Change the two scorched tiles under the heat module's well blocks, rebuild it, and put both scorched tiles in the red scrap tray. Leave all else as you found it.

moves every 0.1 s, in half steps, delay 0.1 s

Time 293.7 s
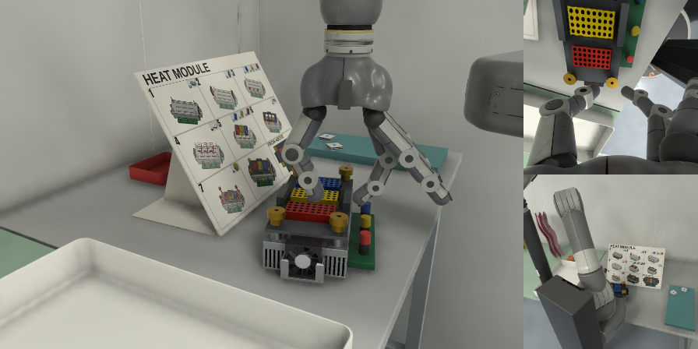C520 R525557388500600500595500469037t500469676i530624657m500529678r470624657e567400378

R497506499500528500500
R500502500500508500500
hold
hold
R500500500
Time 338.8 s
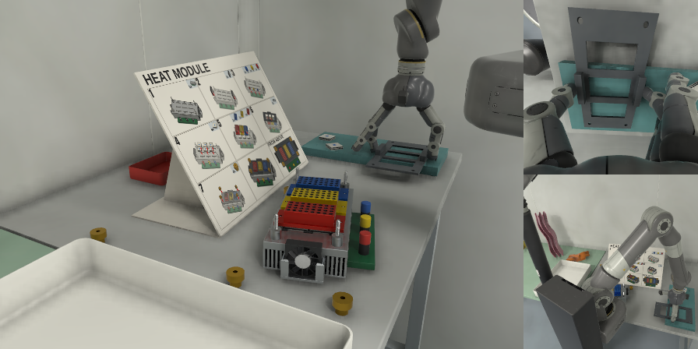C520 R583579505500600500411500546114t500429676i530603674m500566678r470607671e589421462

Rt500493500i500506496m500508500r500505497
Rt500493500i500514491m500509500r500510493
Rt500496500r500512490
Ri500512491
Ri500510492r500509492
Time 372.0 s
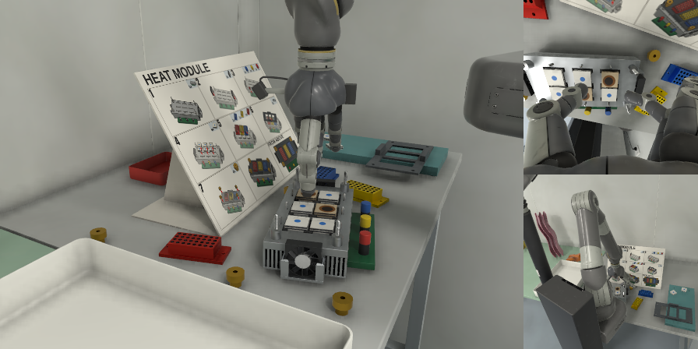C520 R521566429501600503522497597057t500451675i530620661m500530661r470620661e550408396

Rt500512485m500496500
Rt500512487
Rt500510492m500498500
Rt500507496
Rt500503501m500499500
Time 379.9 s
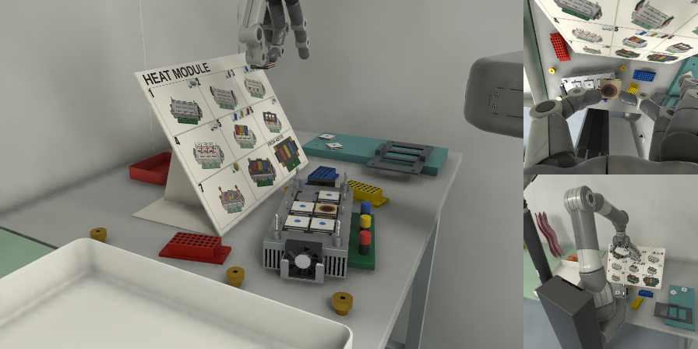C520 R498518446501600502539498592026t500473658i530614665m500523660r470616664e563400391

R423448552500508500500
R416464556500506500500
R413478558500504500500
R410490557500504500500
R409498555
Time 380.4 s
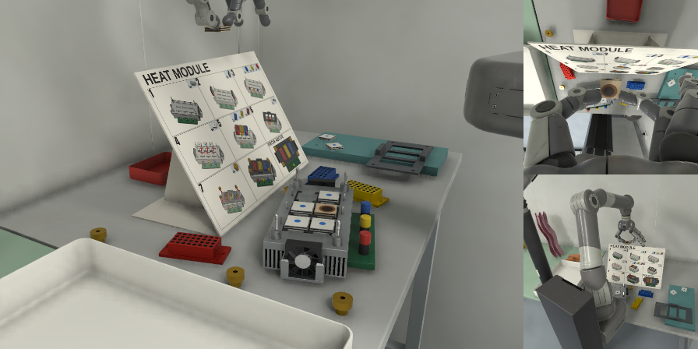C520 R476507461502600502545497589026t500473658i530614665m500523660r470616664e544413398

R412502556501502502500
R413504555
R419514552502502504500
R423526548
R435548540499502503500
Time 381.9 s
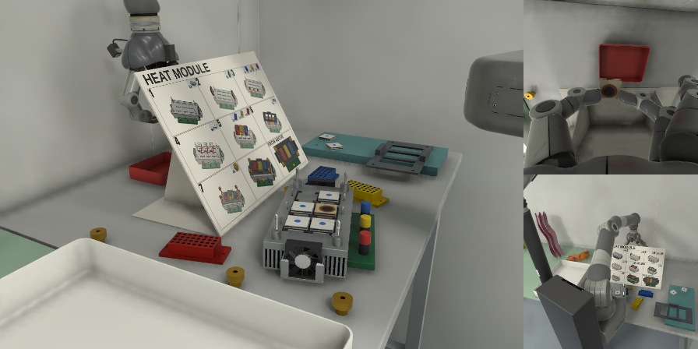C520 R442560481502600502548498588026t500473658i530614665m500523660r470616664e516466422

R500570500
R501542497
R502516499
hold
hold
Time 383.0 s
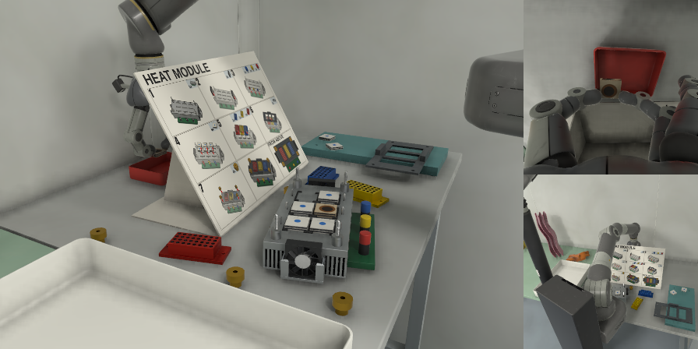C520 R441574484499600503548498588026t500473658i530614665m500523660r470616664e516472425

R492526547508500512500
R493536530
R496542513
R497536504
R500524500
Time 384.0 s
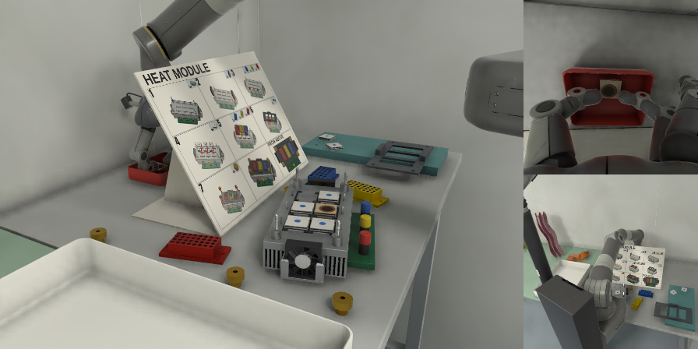C520 R440586492493599507548497588026t500473658i530614665m500523660r470616664e516480429

Rt500499500i500499501m500501500r500499501
Rt500498500i500497502m500502500r500497502
Rt500497500m500503500
hold
hold
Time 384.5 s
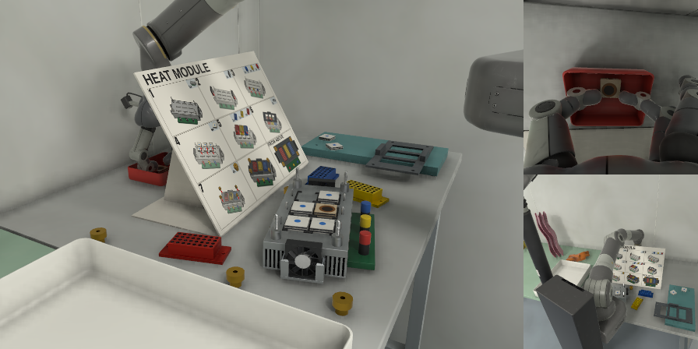C520 R440586492493599507548497588028t500472657i530614665m500523659r470615664e516480429

Rt500497500
Rm500503501
Rt500497501m500504501
R500500500t500497501
Rt500496501m500505501
hold
Rm500506501
hold
Rt500496502
hold
Rm500505502
Rm500506502
hold
R500504500
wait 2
R500494500496500497500m500505502
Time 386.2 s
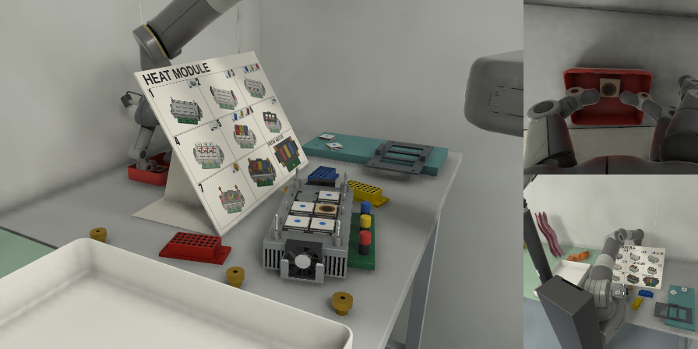C520 R440585492493599507548497588032t500470658i530614665m500525660r470615664e516480429

R500482500495500494500
R503466501496500493500
R509454495496500493500t500502499i500505497m500498499r500504497
R520452486495500491500t500503499i500507495m500497499r500507495
R529460481495500491500i500507495
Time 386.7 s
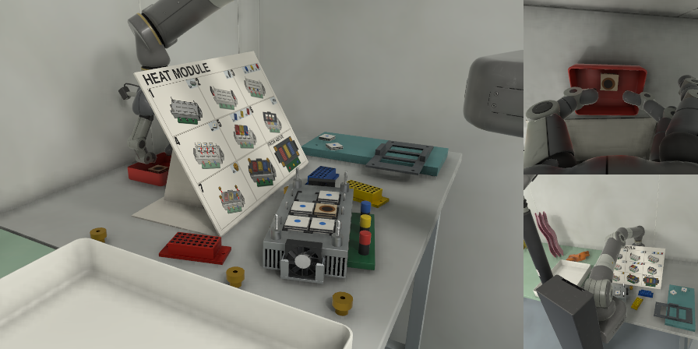C520 R441577491498600504548497588037t500469658i530617663m500529661r470617663e517477430

R521476487t500502500i500506496r500505496
Rm500499500r500503498
Rt500501500i500502498
hold
Ri500503497
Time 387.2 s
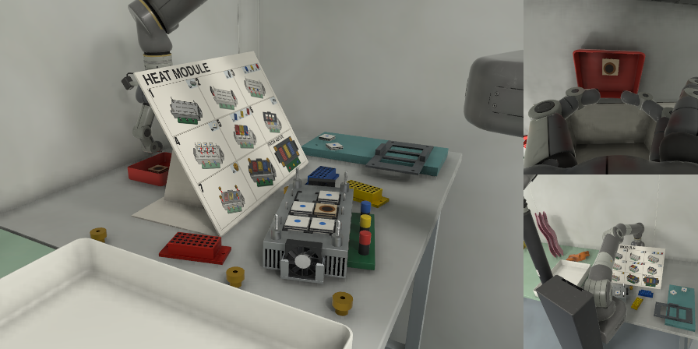C520 R444573489501600502548497588033t500471658i530622659m500527660r470625657e517473428

hold
R500496500t500499500m500501500
R500474500
R502448499
R502420499
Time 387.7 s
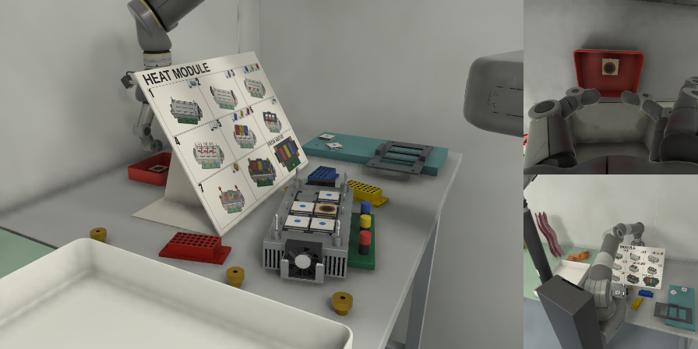C520 R445570489501600503548497588033t500471658i530622659m500527661r470624657e517469428

R500402500
R500394500
R502392499
R502392499
R503392501
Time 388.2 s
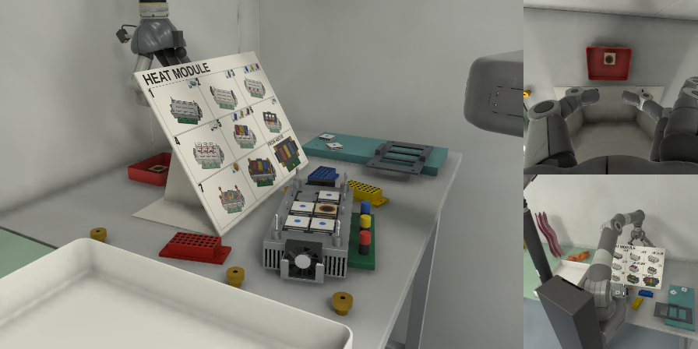C520 R445542489501600503548497588034t500470658i530623659m500527661r470624657e520455426

R505392502
R511394499499502498500
R530402498499506498500
R553414498499510498500
R576438495499514498500e532420457
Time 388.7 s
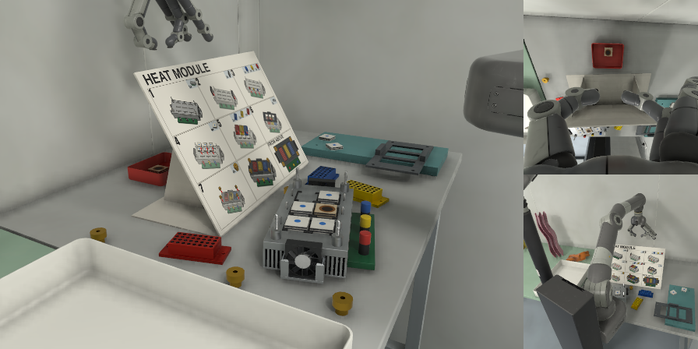C520 R449514489501600503551497586034t500470658i530623659m500527661r470624657e526441423

R591464494497516499500e537418450
R599484492499518498500
R605494494499520498500
R610502496499520498500
R611506498499522498500
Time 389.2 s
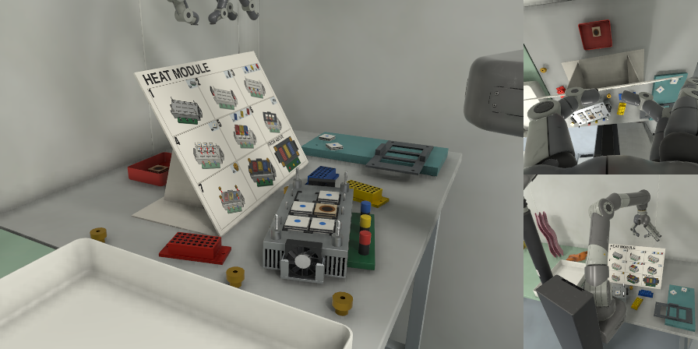C520 R475507487501600502564498577034t500470658i530623659m500527661r470624657e539419411

R607514504501532497500
R605524512501542497500
R596538521499552498500
R590550531499562498500
R579560541499570498500
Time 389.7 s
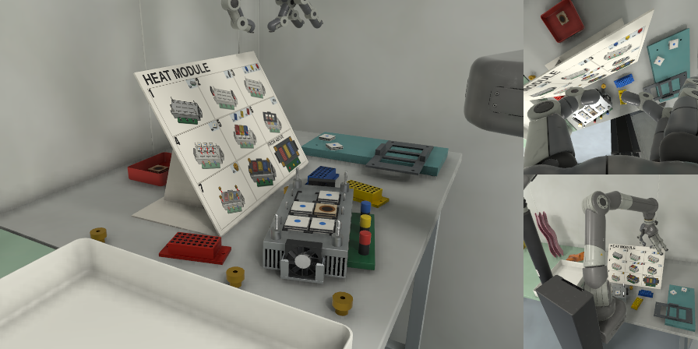C520 R503513491501600501589499546034t500470658i530623659m500527661r470624657e546413408

R570568545499576498500
R565572548501578497500e454550525
R561572550502580499500
R563572549502580499500
R564572551502578499500
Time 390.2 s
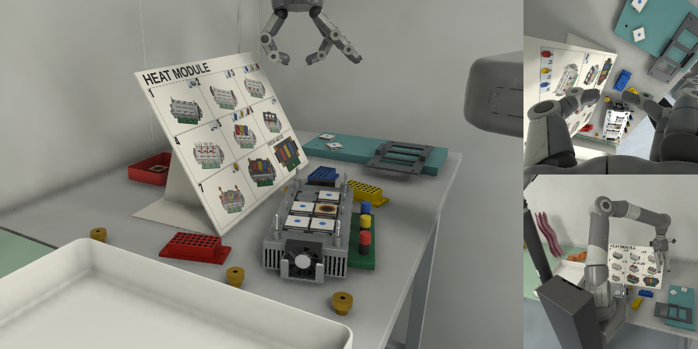C520 R522532504502600499596497474034t500470658i530623659m500528661r470624657e535426416

R564572551502578499500
R561572550500578500500
R560576548501576502500
R557580545503570501500
R547586535502556499500
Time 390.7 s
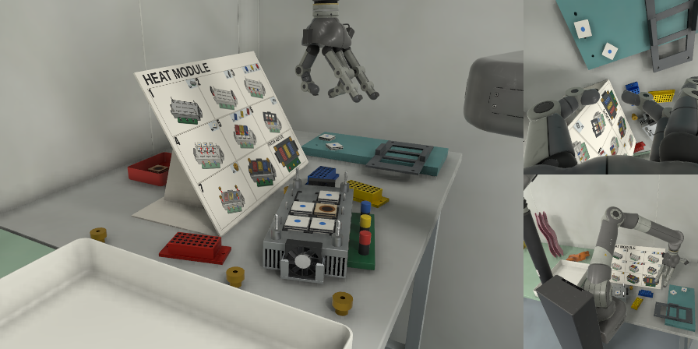C520 R539553517501600497553497415034t500470658i530623659m500528661r470624657e528445432

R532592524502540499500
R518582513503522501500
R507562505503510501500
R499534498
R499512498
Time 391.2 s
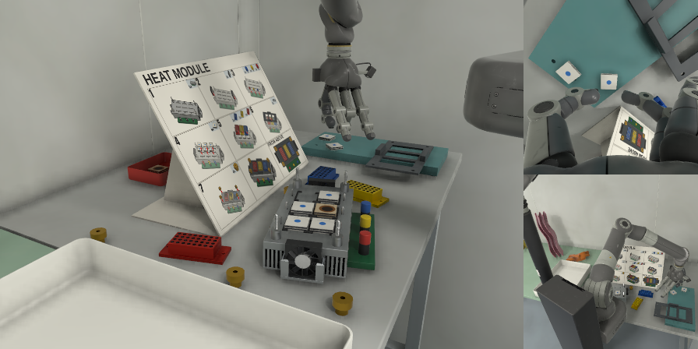C520 R545574522501600497527497404034t500470658i530623659m500528661r470624657e525459439

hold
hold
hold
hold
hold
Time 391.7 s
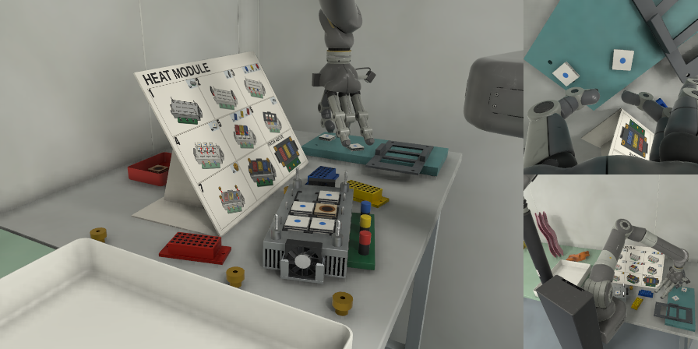C520 R545575522501600498528498404034t500470658i530623659m500528661r470624657e525459439

hold
R502486499500480500500
R504472500500456500500
R507470501500430500500
R508478498500408500500
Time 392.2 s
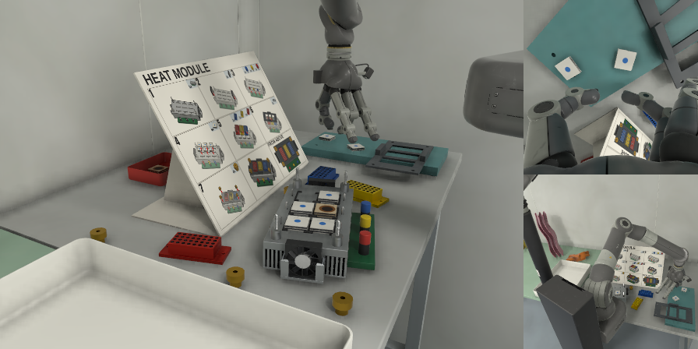C520 R546571522501600498549498413034t500470658i530623659m500528661r470624657e528452439

R509484500499400498500
R509488500499398498500e530460512
R509492500500398500500e533460512
R511494499500398500500
R511494499498396501500
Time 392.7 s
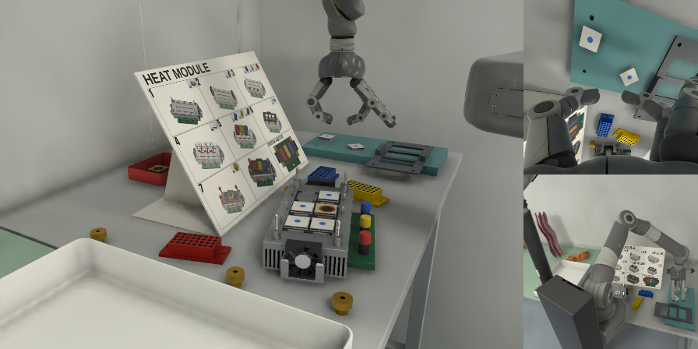C520 R548567522503600500600497491034t500470658i530623659m500528661r470624657e538440443

R509496500498396501500
R509498500500398500500
R510498497500398500500
R510498497500398500500
R511498499500398500500
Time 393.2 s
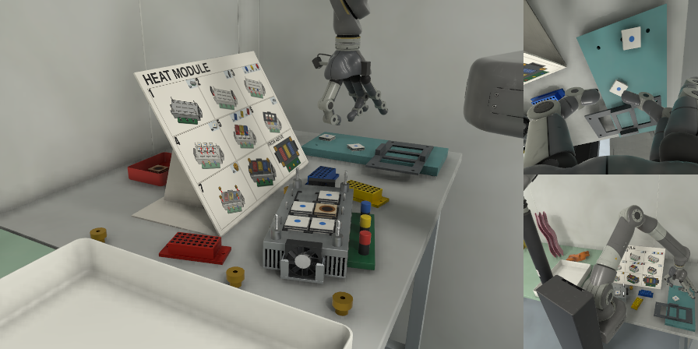C520 R551567522502600502561498579034t500470658i530623659m500528661r470624657e551430448

R511500499500398500500
R511502499500398500500
R511502499500398500500
R509502500498398501500
R510502502498398501500
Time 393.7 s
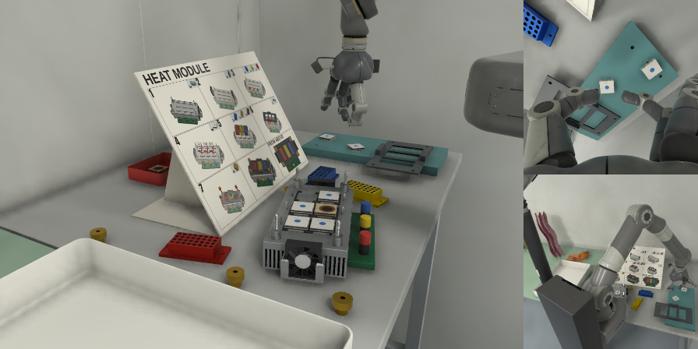C520 R553567522499600503467497594034t500470658i530623659m500528661r470624657e566425455

R512504501500398500500e542496521
R511506499500398500500
R509510500500398500500
R512514501500400500500
R509518500500406500500
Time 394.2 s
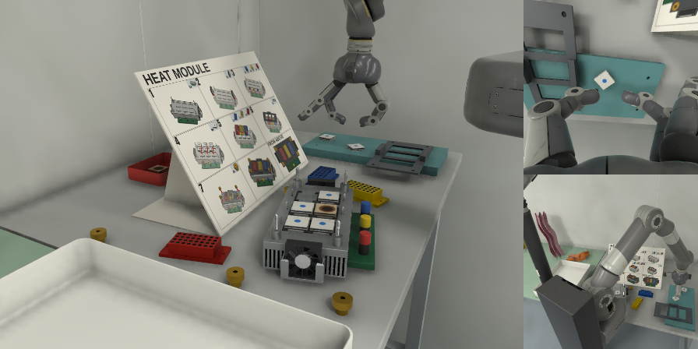C520 R556569522498600501403498524034t500470658i530623659m500528661r470624657e578424461

R506524499500428500500
R504530500500452500500
R503520501500476500500
R500506500
hold
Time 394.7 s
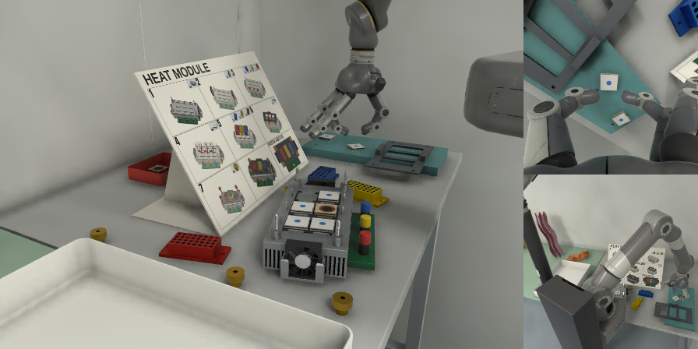C520 R558575522498600500404498474034t500470658i530623659m500528661r470624657e583428466

hold
hold
hold
hold
R502520499500502500500
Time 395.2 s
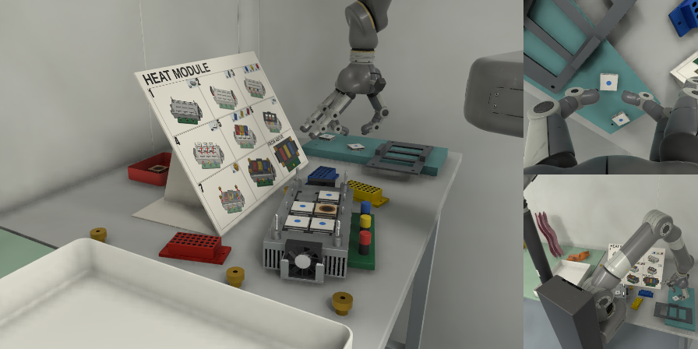C520 R558575522498600500403498474034t500470658i530623659m500528661r470624657e582428466

R503538501
R503538501500502500500
R502528499
R500514500
hold
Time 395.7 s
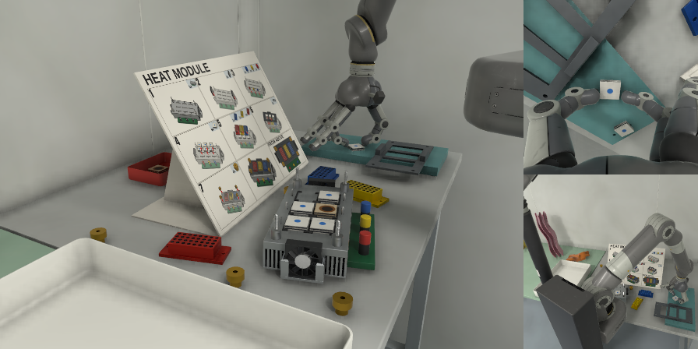C520 R558583522498600499403498476034t500470658i530623659m500528661r470624657e581433469

hold
hold
Rt500506500i500502498m500494500
hold
hold
Rt500500499
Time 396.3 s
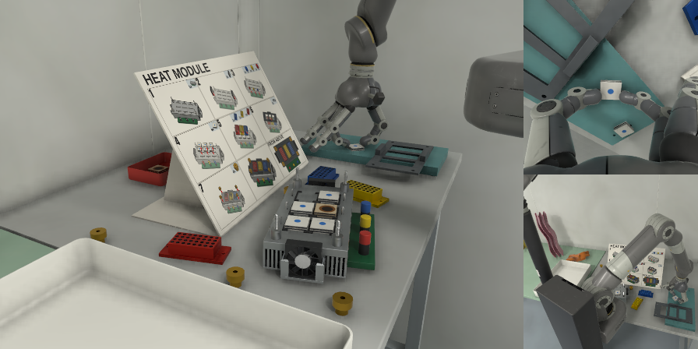C520 R558582522498600500403498476026t500474659i530622660m500524661r470624657e581433469

Rt500501498i500502498m500495497r500499501
R500502500t500503497i500498501m500491495r500495504
Rt500506497i500494505m500488494r500492506
Ri500493506r500493506
Rt500508497i500494504m500488495r500492506
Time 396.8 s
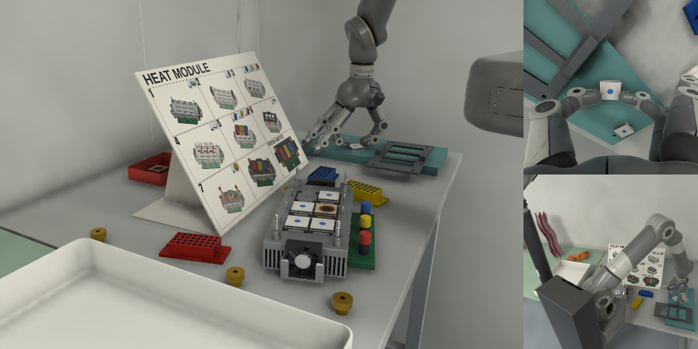C520 R558583522498600500403498476026t500473658i530614666m500522660r470618663e581433469

Ri500495503r500492506
Ri500496503r500492506
Ri500493504r500492505
Rr500492505
Ri500497502r500495503
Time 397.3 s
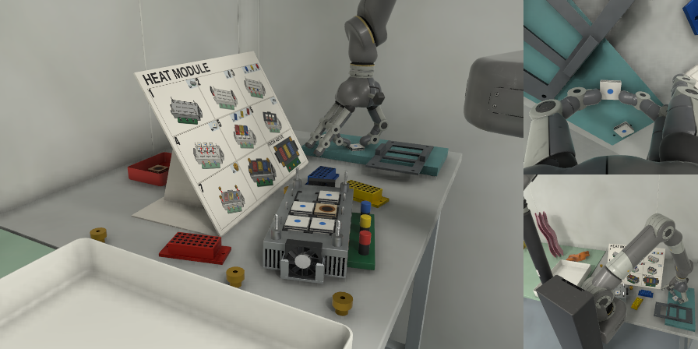C520 R558582522498600500403498476026t500474658i530605672m500523660r470608670e581433469

Ri500496502r500494504
R502500499
R502498499i500498501r500495503
R502494499i500497501r500497502
R500486500
R500474500i500497501r500498501
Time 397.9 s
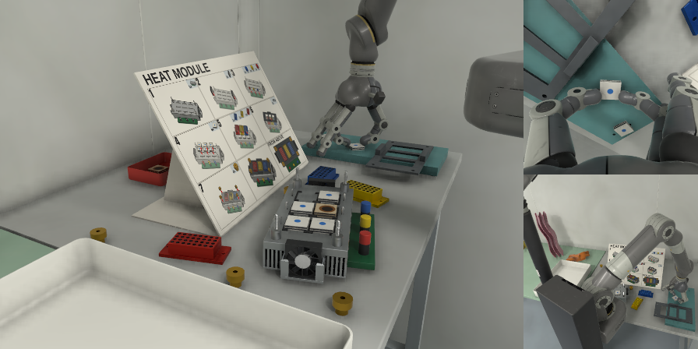C520 R558581522497600500403497476026t500473658i530600674m500523660r470605672e582432469

R500468500i500496501r500499500
R500470500
R500480500i500497501r500498501
R498490501r500496502
hold
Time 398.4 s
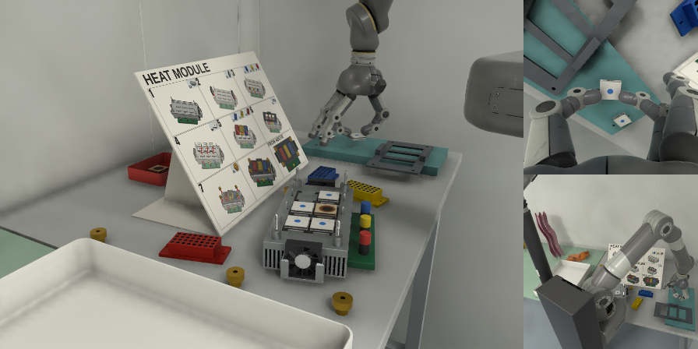C520 R558575522498600500403498476026t500473658i530595676m500523660r470603673e583428466

R500500500
Rr500497501
R501488497498502501500
R499466494498504501500r500497501
R497454472500516500500r500497501
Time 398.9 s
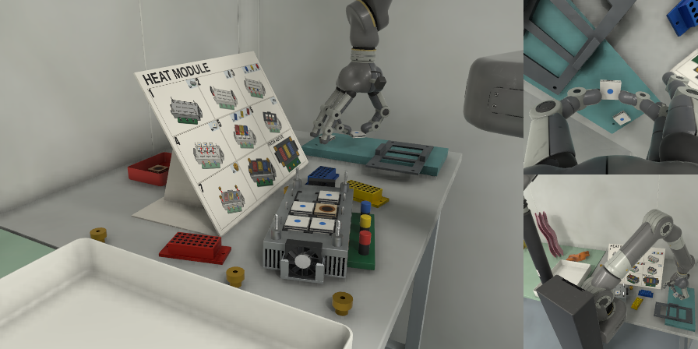C520 R558571521497600499403497477026t500473658i530595676m500522660r470597675e584425464

R490458440502534499500
R485472413500548500500
R484488401500554500500
R483498399499558498500
R481500400497558499500
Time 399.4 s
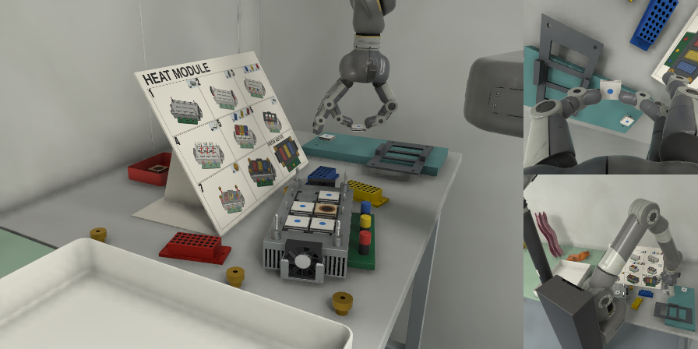C520 R555565499497600501402497522026t500473658i530595676m500522660r470595676e577413448

R476500400497558499500
R475500401497558499500
R468500402500558500500
R464500402500558500500
R460500404497558499500e452488428
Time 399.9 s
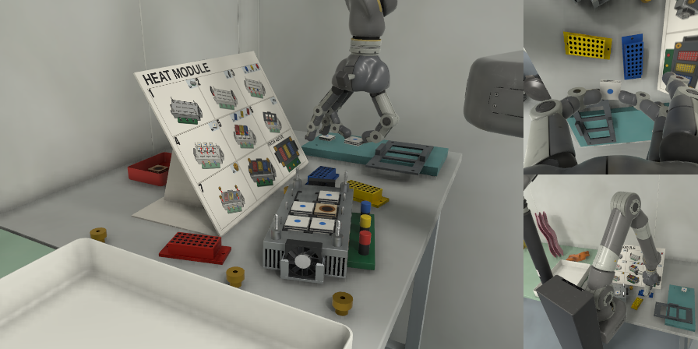C520 R547565472498600502429497571026t500473658i530595676m500522660r470595676e568407432

R456498408497558499500e453492425
R450500411499558498500
R449500416500556500500
R445500418500556500500
R442500422500554500500
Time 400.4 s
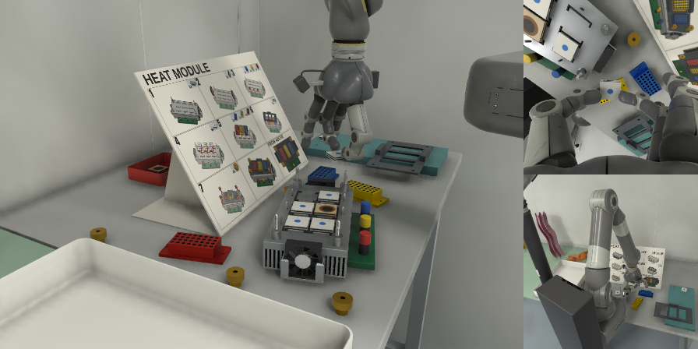C520 R534565447500600502477498597026t500473658i530595676m500522660r470595676e556406410

R442502422500554500500
R442504422500554500500
R451510433498546501500
R469528460498526501500
R488534486500510500500
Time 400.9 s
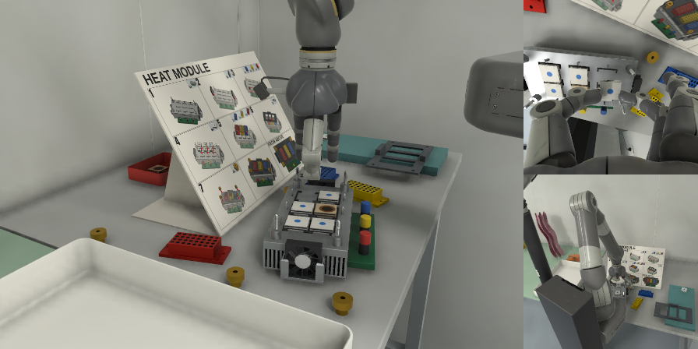C520 R520568429501600502520498598026t500473658i530595676m500522660r470595676e547411393

R497520499
R500504500499500503500
hold
hold
R501500502500500500500
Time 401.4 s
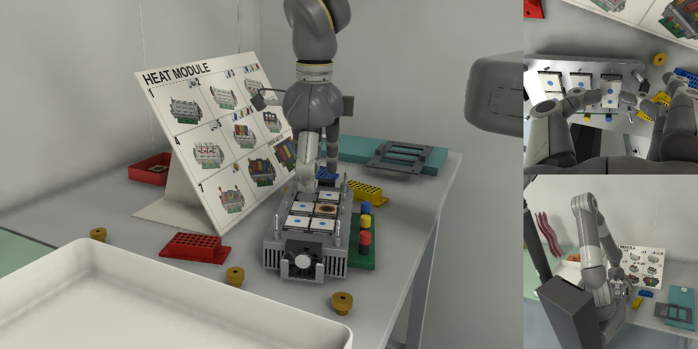C520 R520571429500600502522498598026t500473658i530595676m500522660r470595676e545412395

hold
hold
hold
R500510500500502500500
R503520501
R502522504
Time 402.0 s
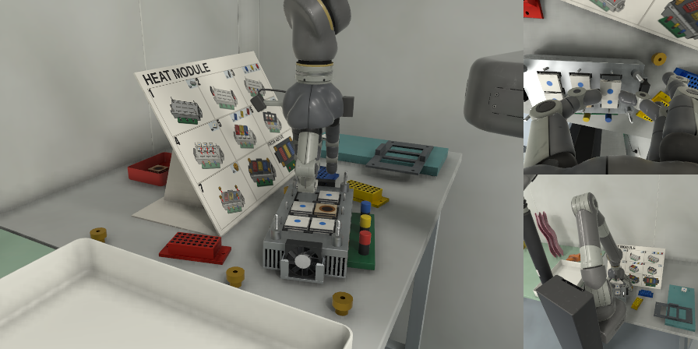C520 R520572429500600502522498597026t500473658i530595676m500522660r470595676e543413396

R500518500
R502512499
R502508499
R500506500
hold
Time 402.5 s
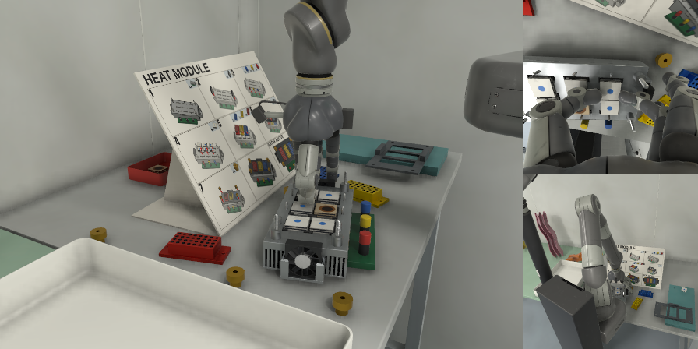C520 R520576429500600502522498597026t500474658i530595676m500523660r470595676e541415398

hold
hold
hold
R500502500502500499500t500504498m500494498
Rt500501500m500499500
Rt500498500m500501500
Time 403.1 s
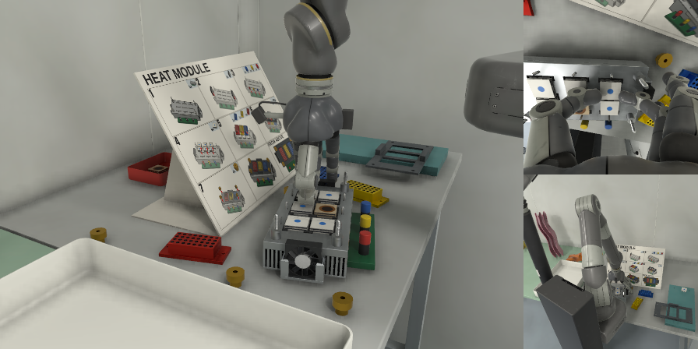C520 R520576429501600502522498597026t500474658i530595676m500523660r470595676e541415398

Rt500497500m500503500
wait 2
Rt500497501
Rt500497501
Rt500497501
Rt500497501
Rt500497502
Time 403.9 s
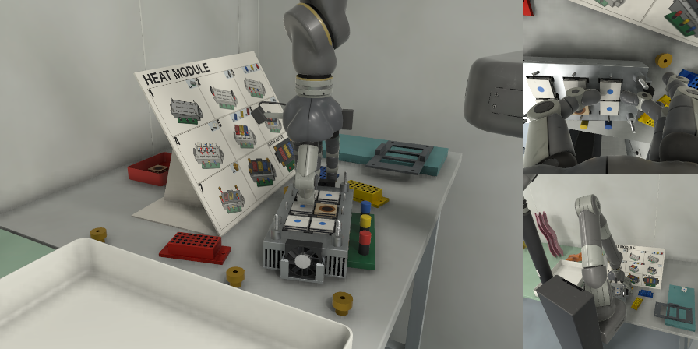C520 R520576429500600502523498597032t500470658i530595676m500526661r470595676e541415398

Rt500496502
R502500499
hold
hold
R500502500
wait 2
R500484500m500501500
R502464495
R508448480t500501500i500511495r500511494
R516444465t500503499i500517491r500517491
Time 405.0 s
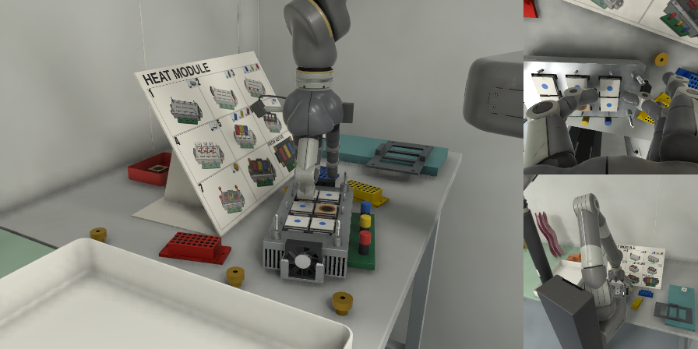C520 R521571428500600502523498597035t500468659i530595676m500526661r470595676e547410393

R524462445i500517490r500517490
R531486433i500516489r500516490
R526504444i500513490r500513490
R516512465i500510492r500510492
R507510483i500507495r500505495
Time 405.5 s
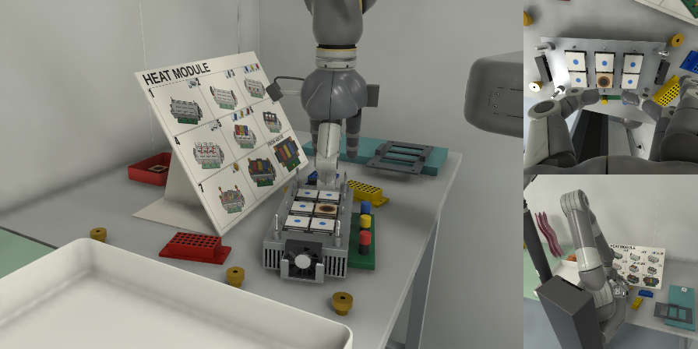C520 R527565414500600503523497597033t500471658i530619661m500526661r470620661e555405384

Ri500504497
Rr500505496
hold
Ri500503497
Rr500504496
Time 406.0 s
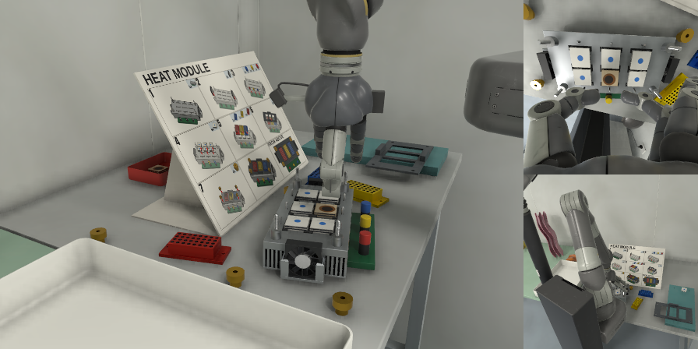C520 R528566413501600503523497597032t500471658i530621660m500526661r470622660e554406384

hold
Rr500503497
Rr500504496
Rr500503497
R500504500
R500516500
R498530501
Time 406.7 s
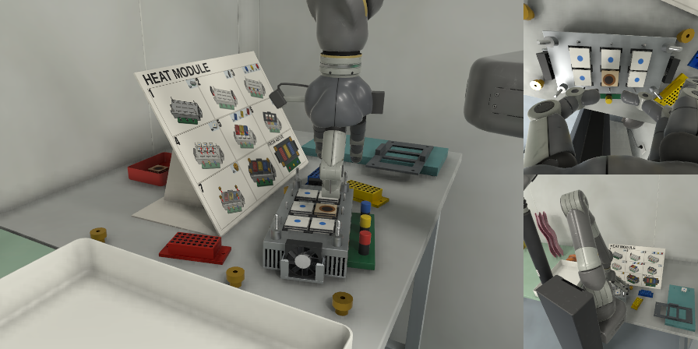C520 R528567413501600503523497597032t500471658i530622659m500526661r470620661e553406385

R498536501r500503497
R500536500
R500530500
R500522500r500503497
R500510500
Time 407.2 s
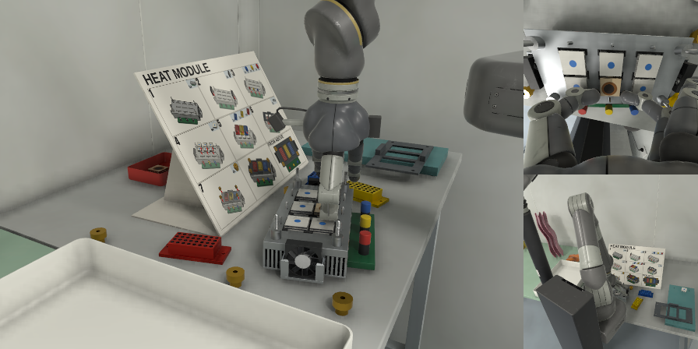C520 R527576413501600503522497597032t500471657i530623659m500526661r470619662e545412391

Rr500503497
Rr500506494
hold
Rt500504501i500502498m500495500
Rm500494500
Rt500504500
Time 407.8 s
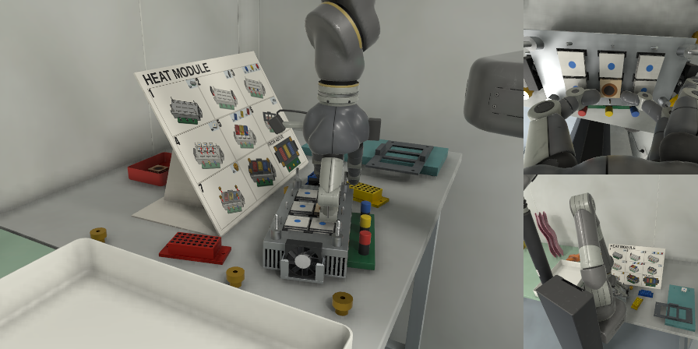C520 R527576413500600502523498597029t500473658i530622659m500524661r470619662e545412392

Rt500499500m500499499
Rt500502499i500502498m500495497r500505496
Ri500499500m500494497r500502498
Rt500503499i500498502r500500499
Rt500504498i500497502m500493497r500498502
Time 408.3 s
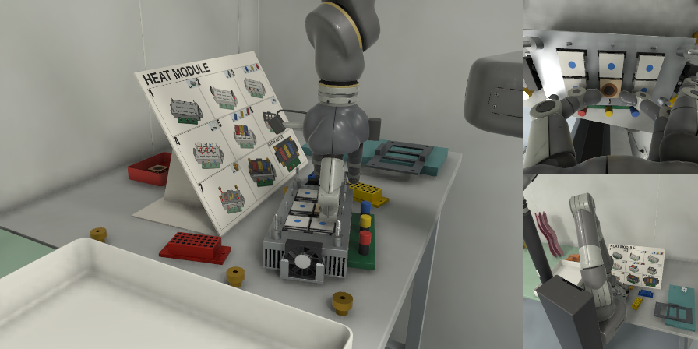C520 R527576413501600503523497597026t500473658i530620661m500523660r470619662e545412392

Ri500496503m500492497r500498501
Rt500505498i500495504m500491497r500499501
Ri500495504m500491496r500498502
Rt500506497i500495504m500490495r500494504
Rt500507497i500494504m500489495r500496503
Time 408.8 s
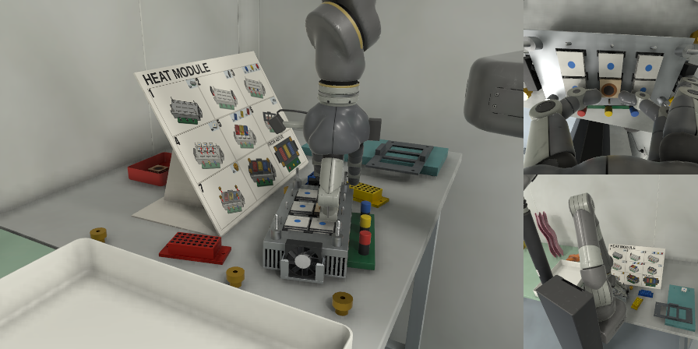C520 R527576413500600504523496597026t500473658i530618663m500522661r470615665e545412391

Ri500493505r500495503
Rt500508496i500493506m500488494r500494504
R502498499
R500492500i500492506r500493504
R499480498
